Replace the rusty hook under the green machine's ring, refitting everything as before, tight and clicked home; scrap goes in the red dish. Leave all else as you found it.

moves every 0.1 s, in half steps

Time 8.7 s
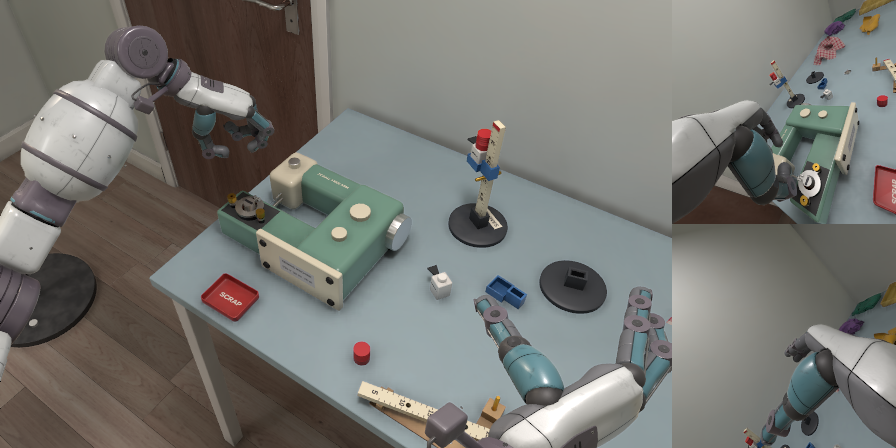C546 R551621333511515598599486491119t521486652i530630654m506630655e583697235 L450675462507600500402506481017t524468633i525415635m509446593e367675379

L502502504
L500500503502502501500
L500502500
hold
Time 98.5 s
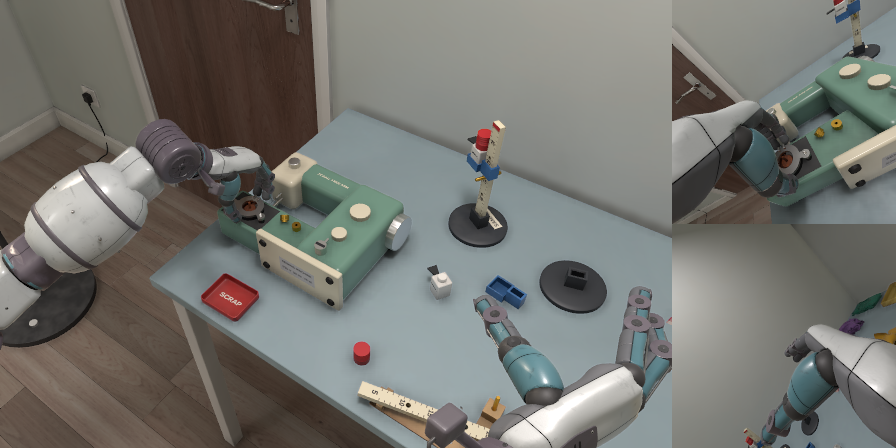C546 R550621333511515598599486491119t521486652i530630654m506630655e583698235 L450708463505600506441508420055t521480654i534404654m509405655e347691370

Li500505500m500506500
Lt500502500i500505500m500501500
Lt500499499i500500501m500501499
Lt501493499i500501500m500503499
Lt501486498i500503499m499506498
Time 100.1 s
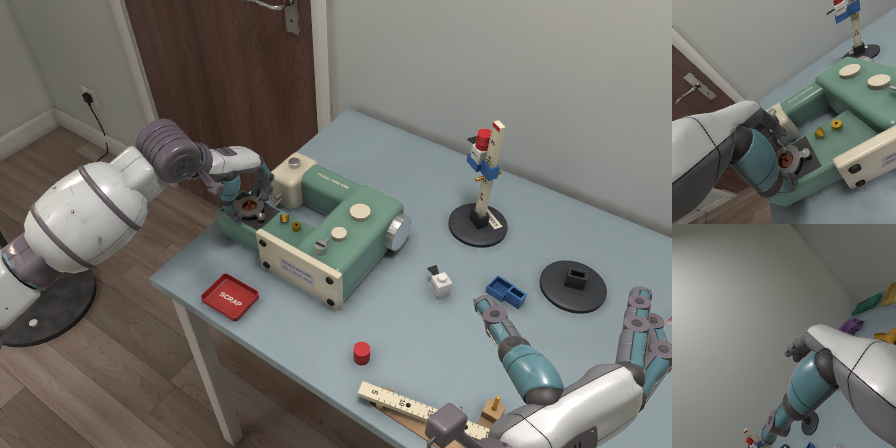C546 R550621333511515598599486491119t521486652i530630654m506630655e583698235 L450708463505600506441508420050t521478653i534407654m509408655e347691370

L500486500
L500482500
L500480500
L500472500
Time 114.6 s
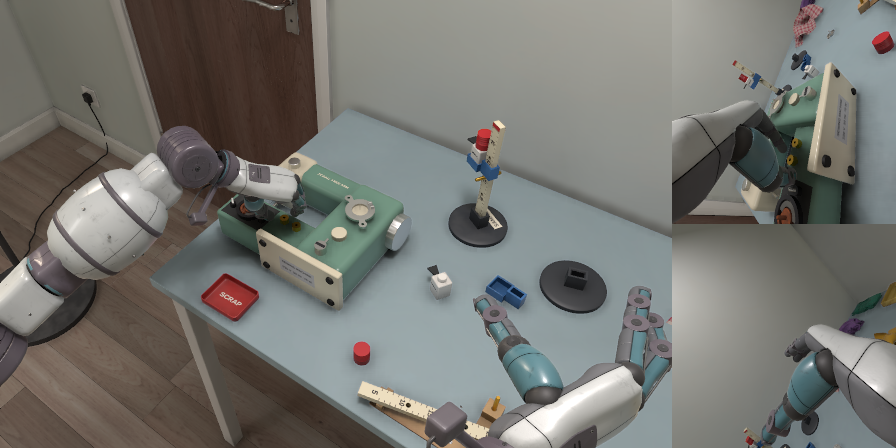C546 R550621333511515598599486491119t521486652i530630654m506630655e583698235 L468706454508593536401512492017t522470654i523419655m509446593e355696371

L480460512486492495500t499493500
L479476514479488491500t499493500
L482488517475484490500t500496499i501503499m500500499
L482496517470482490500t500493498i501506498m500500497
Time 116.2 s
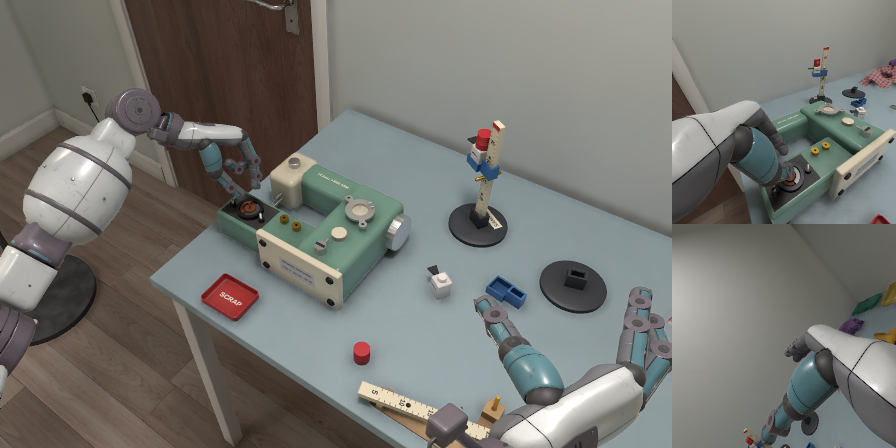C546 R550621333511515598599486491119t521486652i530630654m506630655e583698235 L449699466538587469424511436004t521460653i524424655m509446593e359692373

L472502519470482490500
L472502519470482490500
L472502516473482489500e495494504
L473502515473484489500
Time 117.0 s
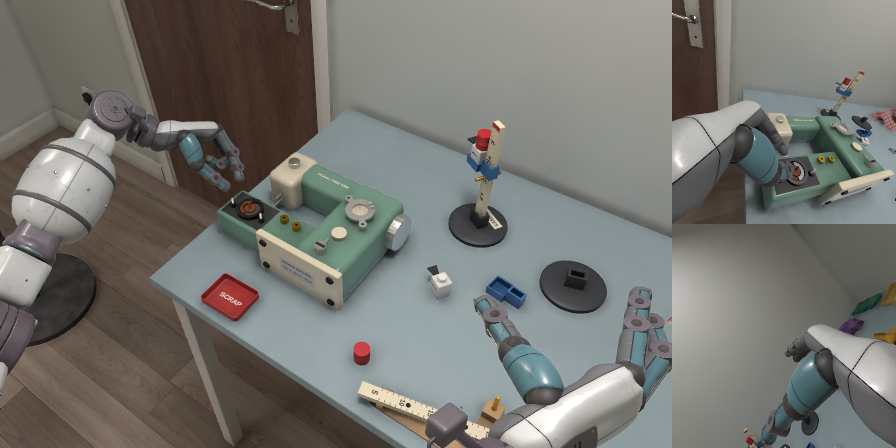C546 R550621333511515598599486491119t521486652i530630654m506630655e583698235 L441699471556567452438495422004t521460653i524424655m509446593e359691374

hold
hold
hold
L499500502
hold
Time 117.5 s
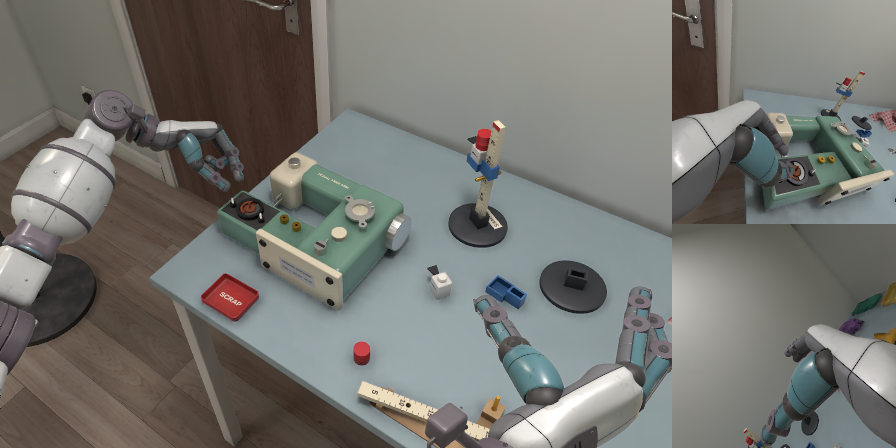C546 R550621333511515598599486491119t521486652i530630654m506630655e583698235 L441698471556567452438495422004t521460653i524424655m509446593e359691374

hold
hold
L508506493
L515512487
L526522480
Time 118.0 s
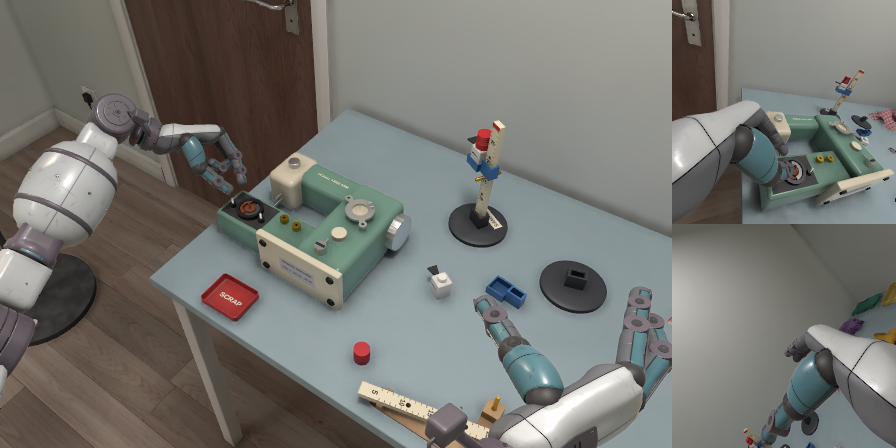C546 R550621333511515598599486491119t521486652i530630654m506630655e583698235 L443700469556567452438495422004t521460653i524424655m509446593e359693373

L532528475
L530530475
L521526483
L512522491
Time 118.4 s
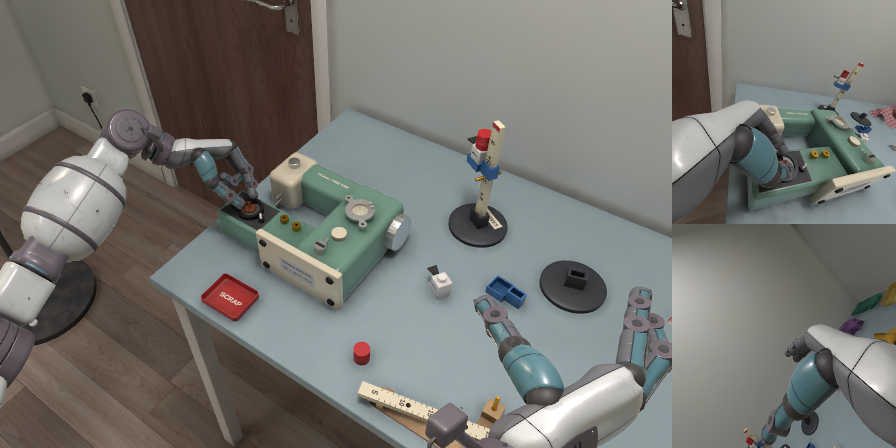C546 R550621333511515598599486491119t521486652i530630654m506630655e583698235 L448706465556567452438495422004t521460653i524424655m509446593e357698371

L505520496
hold
hold
L500500500
Lt500496500i501504500
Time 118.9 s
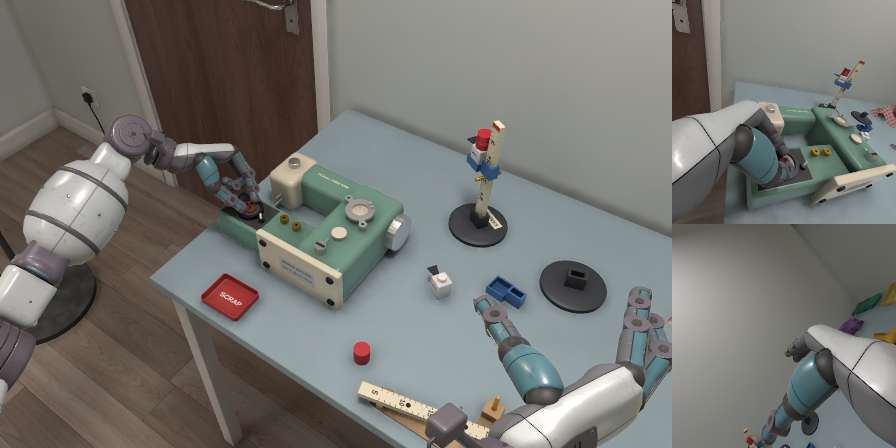C546 R550621333511515598599486491119t521486652i530630654m506630655e583698235 L449708465556567452438495422004t522460653i524424655m509446593e357699371

Lt500495500i501506500
Lt500495500i501506500
Lt500495500i501506500
Lt500495500i501506500
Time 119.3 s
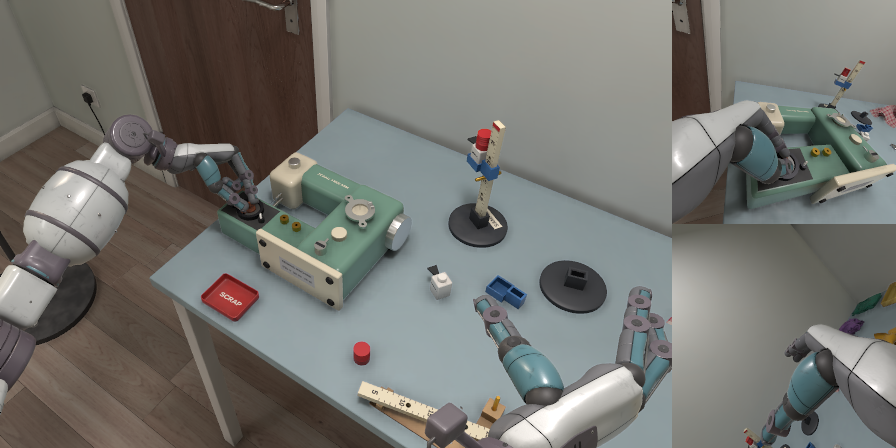C546 R550621333511515598599486491119t521486652i530630654m506630655e583698235 L449708465556567452438495422000t522455653i525430655m509446593e357699371

Lt499495500
Lt500497499i501505498
Lt500492497i501510496m500500497
Lt501487494i502514494m500501496
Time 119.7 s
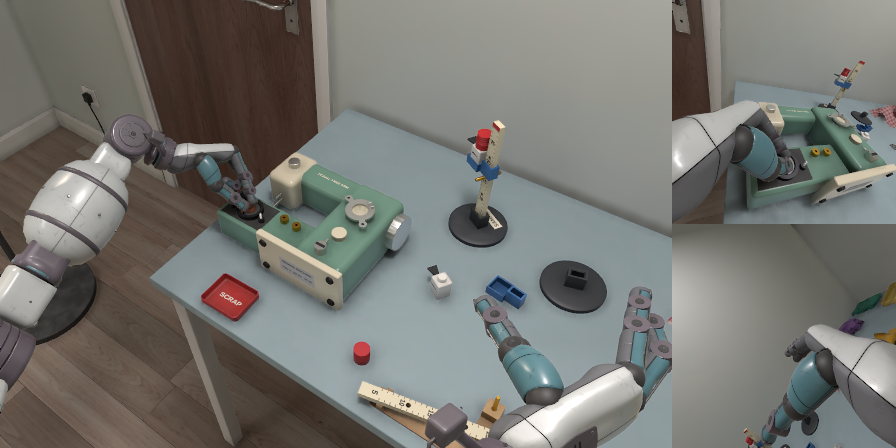C546 R550621333511515598599486491119t521486652i530630654m506630655e583698235 L449708465556567452438495422000t521453654i525433655m509446592e357699371

Lt502486495
Lt502485495i502514495m500500496
Lt502488496i502512496m500500496
Lt501492498i501507498m500500496
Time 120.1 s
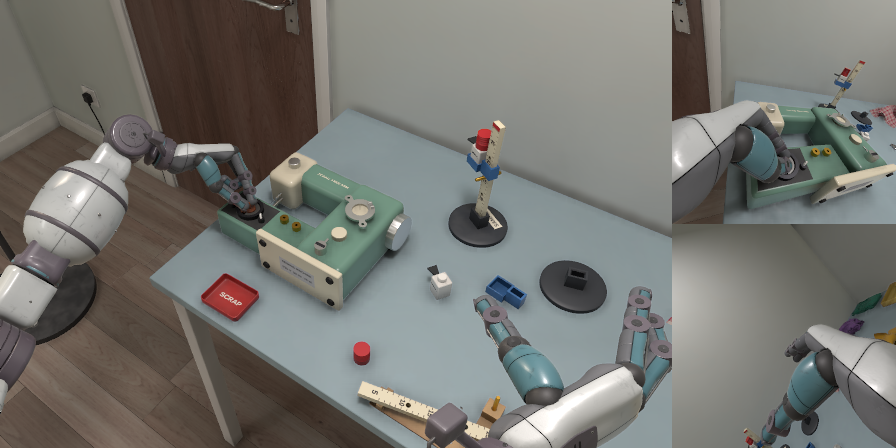C546 R550621333511515598599486491119t521486652i530630654m506630655e583698235 L449708465556567452438495422000t521452653i525434655m509446587e357699371

Lt502494499i501506498m500500496
Li501507498m500500496
Lm500500496
Lm500499497
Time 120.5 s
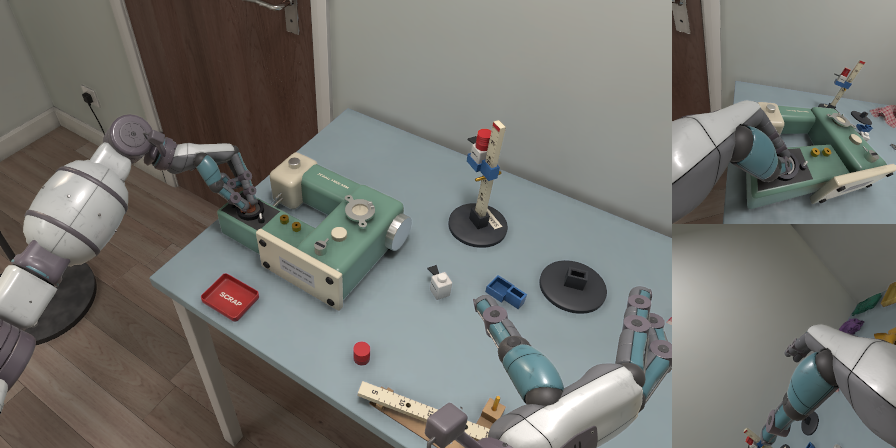C546 R550621333511515598599486491119t521486652i530630654m506630655e583698235 L449708465556567452438495422000t521453653i525433655m509446582e357699371

L500496500
L500490500
L500482500
L500480500
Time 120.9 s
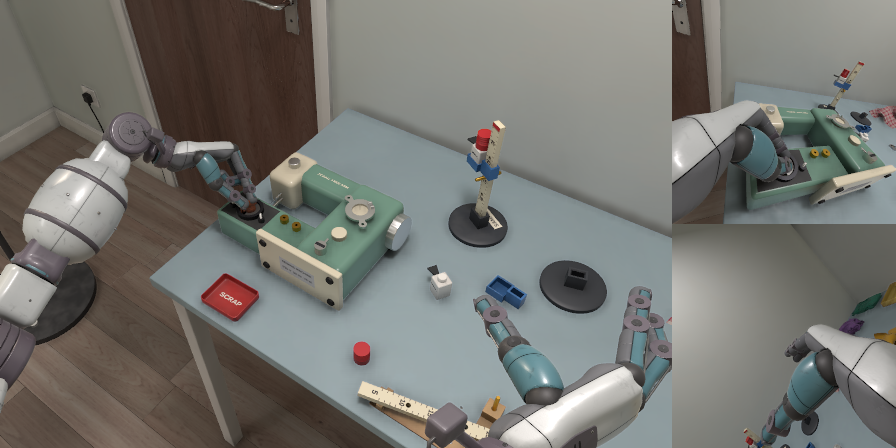C546 R550621333511515598599486491119t521486652i530630654m506630655e583698235 L449706465556567452438495422000t521453653i525433655m509445580e357699371

L500476500
L500470500
L500466500e498480509
L500468500
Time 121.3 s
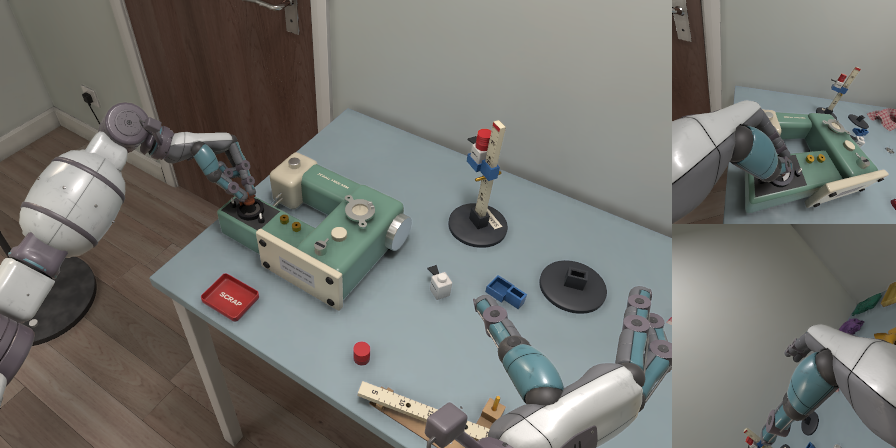C546 R550621333511515598599486491119t521486652i530630654m506630655e583698235 L449700465556567452438495422000t521453653i525433655m509445580e357696372

L500478500
L500490500498502499500
L500498500
hold
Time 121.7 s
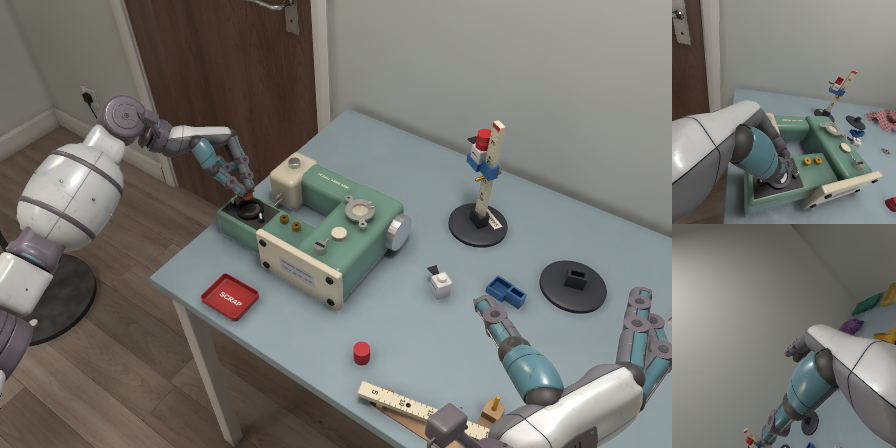C546 R550621333511515598599486491119t521486652i530630654m506630655e583698235 L448697465556567451438495422000t521453653i525433655m509445580e358694373

hold
L500484500
L500470497500498500500
L496466482500488500500
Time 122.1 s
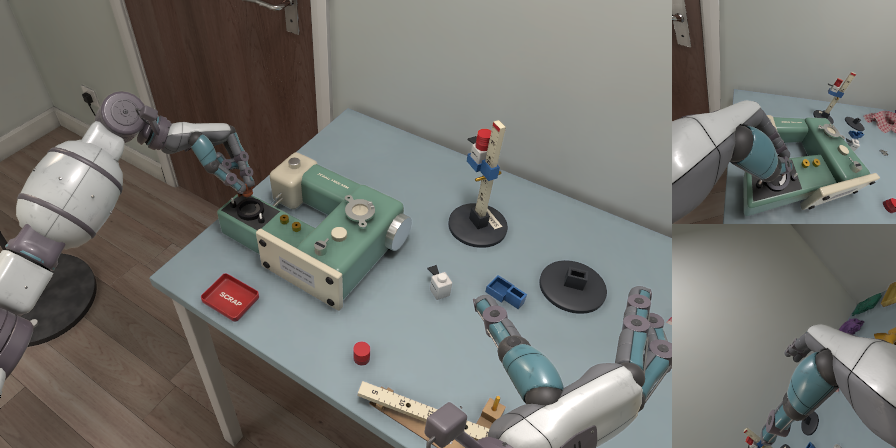C546 R550621333511515598599486491119t521486652i530630654m506630655e583698235 L449694465556567451438495422000t521453653i525433655m509445580e358693373

L491476463500478500500
L486486443500470500500t502492498m500499499
L485494435500466500500t502491497i501509497
L486498431500464500500t502490496i501510496
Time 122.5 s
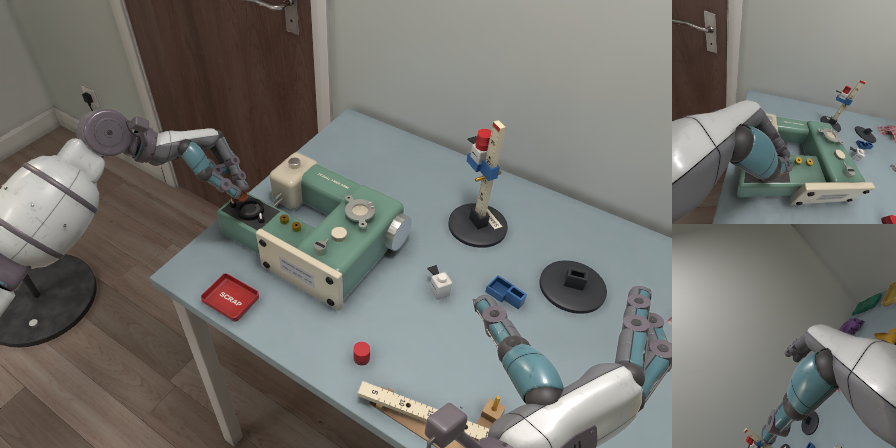C546 R550621333511515598599486491119t521486652i530630654m506630655e583698235 L447691457563567461452495413000t521453653i525433655m509445580e338696365

L487498429498464499500t502489496i502512496e387474443
L490498429498464499500t502487496i502513496
L488500430498464499500t503486495i503514495m500500499
L490504431498464499500
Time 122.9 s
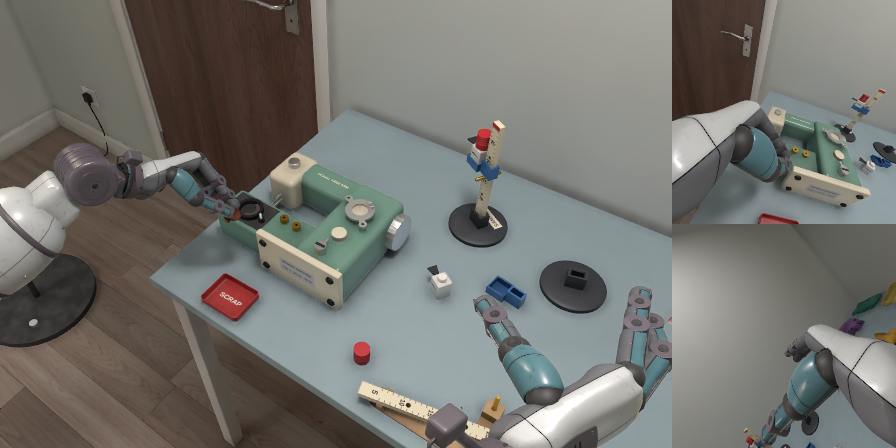C546 R550621333511515598599486491119t521486652i530630654m506630655e583698235 L445691441572567482480495402000t521452653i525434655m509444579e317689353

L489504436498466499500
L491506440498466499500i501513495
L493510444499464502500
L495516448499464502500
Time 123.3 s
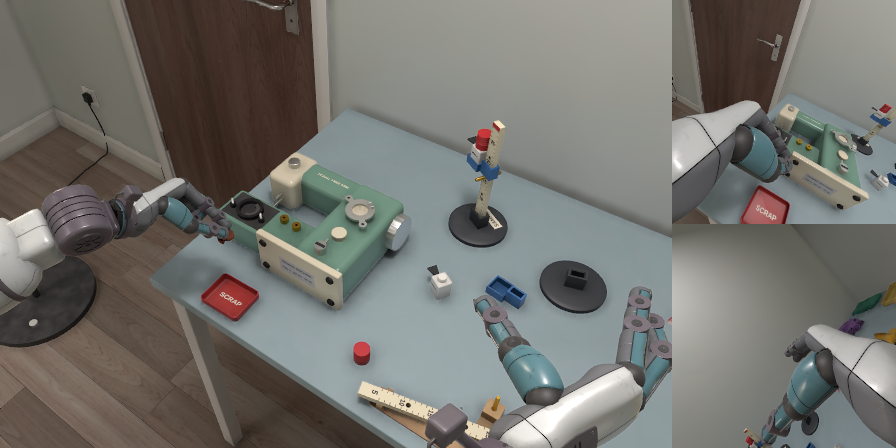C546 R550621333511515598599486491119t521486652i530630654m506630655e583698235 L443693429574567501506495400000t522452653i525434655m509444578e305679346

L496520454497466500500
L494538452498474499500
L492560451500484500500
L493580464t503488497i502511496e484486485
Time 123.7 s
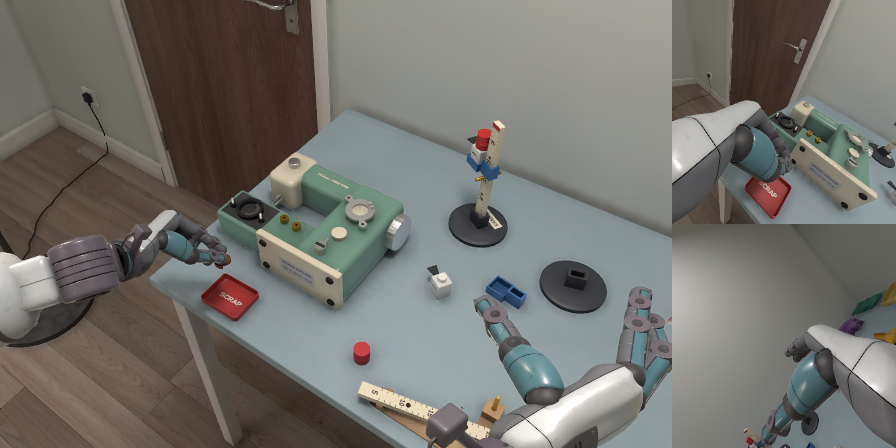C546 R550621333511515598599486491119t521486652i530630654m506630655e583698235 L441700420573567515525495403000t521452653i525434655m509444578e302676343

L496586479t503493498i501507498e490498490
L498572493t503494498i501506498e496508495
L498550499m500500501e500512497
L499522502t502493498e503510500
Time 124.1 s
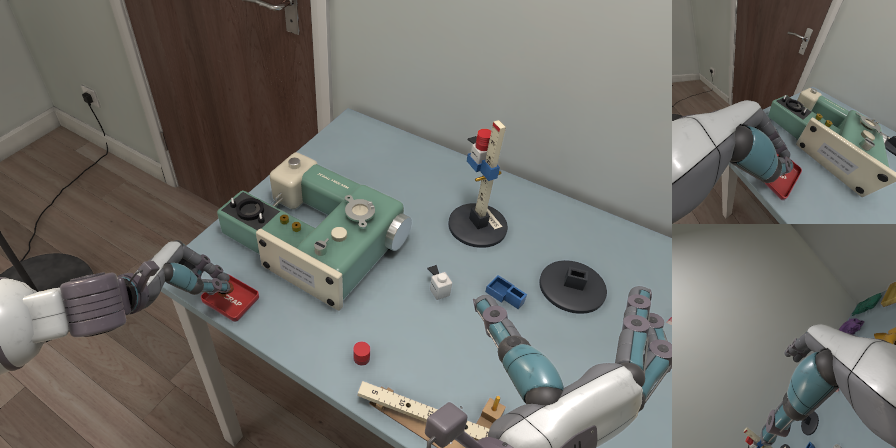C546 R550621333511515598599486491119t521486652i530630654m506630655e583698235 L441715417573567515525495403000t522453653i525433655m509444579e300677341

L500508500499498502500i501506498e503504502
Le503504502
hold
hold
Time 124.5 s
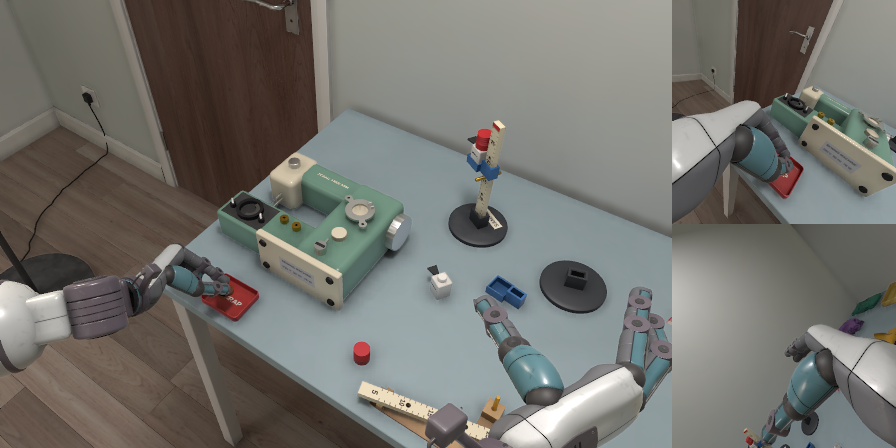C546 R550621333511515598599486491119t521486652i530630654m506630655e583698235 L441716417572567516526495404000t522453653i525433655m509444579e301678342

hold
hold
L499512507
L502526514
L503538512
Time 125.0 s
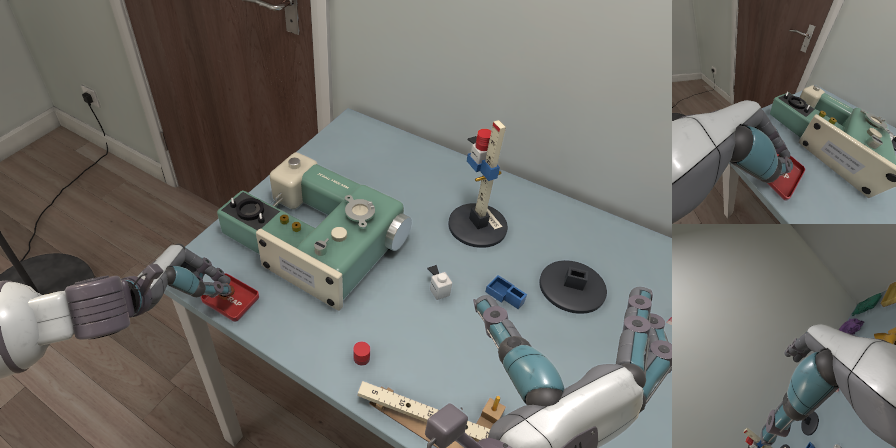C546 R550621333511515598599486491119t521486652i530630654m506630655e583698235 L441718419572567516526494404000t522453653i525433655m509444579e301680342

L502538507
L499530502
L498518499t501495499i501505499
L500508500t500498500i500502500
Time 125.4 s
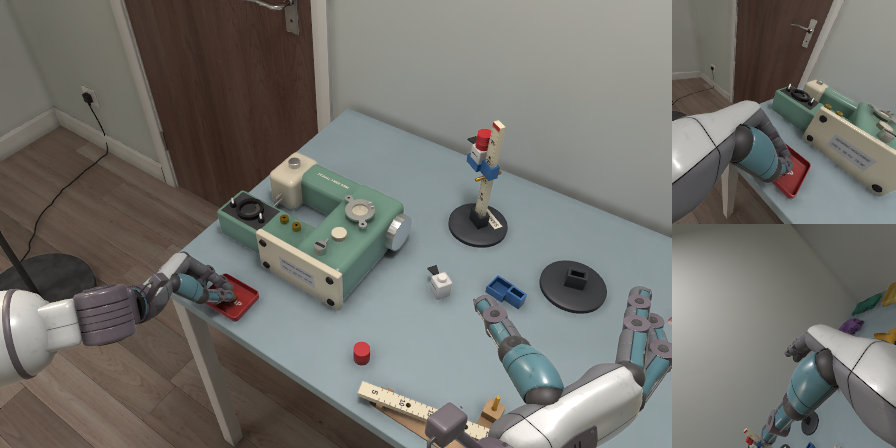C546 R550621333511515598599486491119t521486652i530630654m506630655e583698235 L441724419572567516526494404000t522453653i525433655m509444579e302684341

Lt500501500i500500499
L500500500i500500499
Lt501501500i500498500
Lt501500499i499493501
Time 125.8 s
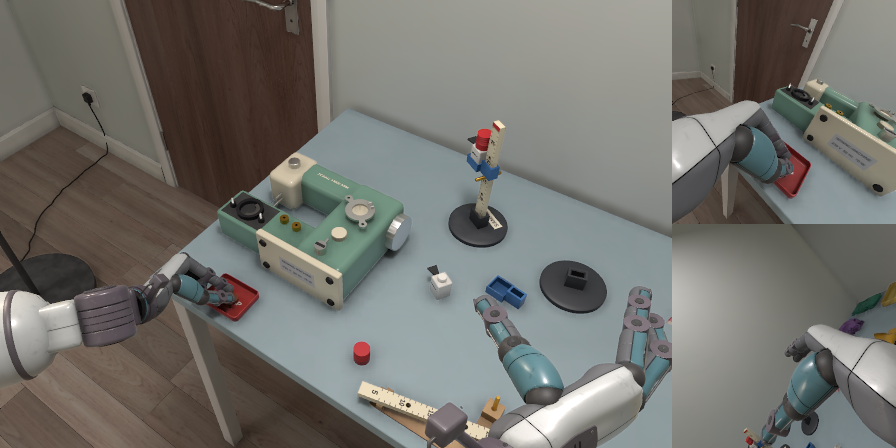C546 R550621333511515598599486491119t521486652i530630654m506630655e583698235 L441724419572567516526495404000t522456654i525435655m509444579e302684341

Lt501501499i499492500
Lt500504499i498486499m500501504
Li499489499m500501508
Lt499502501i499495500m500503506
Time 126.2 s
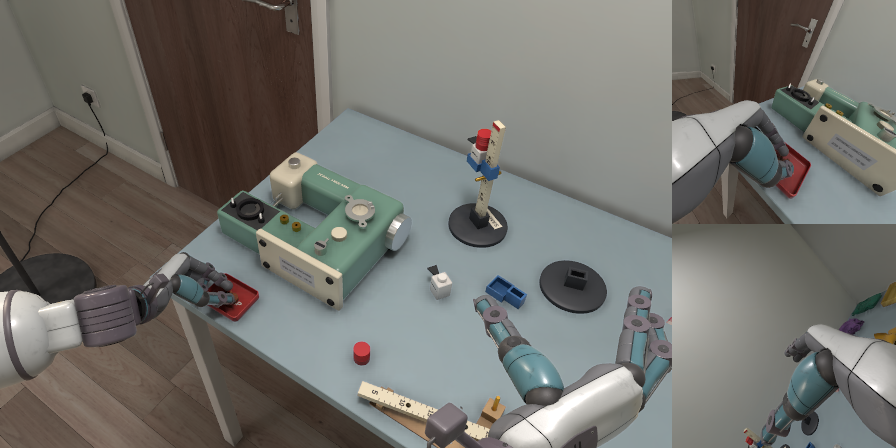C546 R550621333511515598599486491119t521486652i530630654m506630655e583698235 L441724419572567516526494404004t522459653i524424655m509445583e302684341

Li500501500m500503505
Lt500499500m500501504
Li500502500
Lm500499503
